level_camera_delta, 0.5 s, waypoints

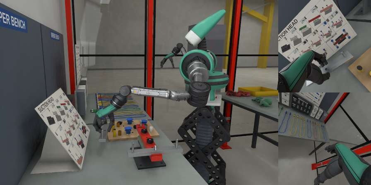R 271 159 1977, 0 100 1, -93 0 38, 96, tips 15 -12 123, 21 106 124, 4 106 125, -13 107 122, -28 104 102. L -165 381 948, -1 100 0, 100 1 6, 25, tips 15 -27 124, 24 -66 125, 6 -66 126, -10 -43 56, -22 -42 51. Base. Camera 463, 0 20 98, 100 -1 0

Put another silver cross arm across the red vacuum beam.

R500500500t500500500 L542465512500544500485t501478493i499510497m499513495r500500500l501501500 B500500500
